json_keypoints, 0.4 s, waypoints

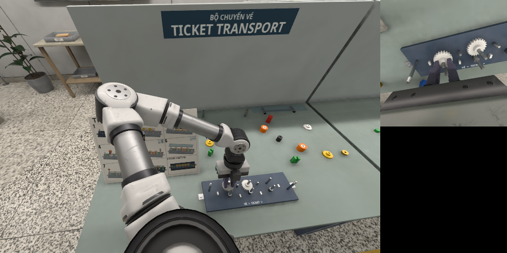R 477 -195 877, -22 0 -98, 0 -100 0, 18. Base. Camera 250 -10 1470, 69 -9 -72, -12 -99 0
{"arm": {"points": [502.6, -195.4, 994.1, 476.8, -176.5, 876.8, 476.6, -214.4, 876.9]}, "base": [0.0, 0.0, 0.000]}

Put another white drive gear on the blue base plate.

{"arm": {"points": [501.1, -194.8, 984.0, 476.7, -185.4, 866.5, 476.7, -205.4, 866.6]}, "base": [0.4, 0.1, 0.000]}
